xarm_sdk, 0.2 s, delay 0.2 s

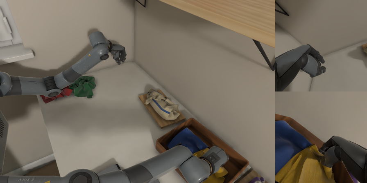R 873 -281 35, 43 11 -90, 87 20 44, 0, tips 17 42 122, 24 57 124, 6 58 124, -13 54 121. L 690 370 179, 17 11 -98, -83 -52 -20, 10, tips 17 -34 123, 25 -60 124, 6 -60 125, -14 -61 121. Camera 405 -538 740, 31 70 -64, 92 -38 3
right.set_servo_cartesian([872.6, -280.8, 35.4, 153.8, -0.3, 103.2])
right.set_gripper_position(0)
right.move_thumb(17.2, 41.5, 121.5)
right.move_index(24.4, 57.2, 124.0)
right.move_middle(5.6, 57.5, 124.0)
right.move_ring(-13.2, 53.6, 121.2)
left.set_servo_cartesian([690.2, 370.3, 178.7, -168.4, 0.2, -58.2])
left.set_gripper_position(88)
left.move_thumb(17.1, -33.8, 123.4)
left.move_index(24.7, -60.4, 124.4)
left.move_middle(5.6, -60.1, 124.8)
left.move_ring(-13.8, -60.7, 121.0)

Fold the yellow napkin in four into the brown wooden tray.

right.set_servo_cartesian([879.9, -279.3, 38.4, 149.6, -0.1, 103.2])
right.set_gripper_position(172)
right.move_thumb(17.2, 27.6, 123.9)
right.move_index(25.0, 65.2, 125.0)
right.move_middle(5.6, 65.8, 124.5)
right.move_ring(-14.1, 65.8, 121.0)
left.set_servo_cartesian([690.0, 370.2, 178.9, -168.4, 0.2, -58.1])
left.set_gripper_position(90)
left.move_thumb(17.2, -33.5, 123.4)
left.move_index(24.4, -60.6, 124.2)
left.move_middle(5.6, -60.1, 124.5)
left.move_ring(-13.9, -60.8, 121.0)
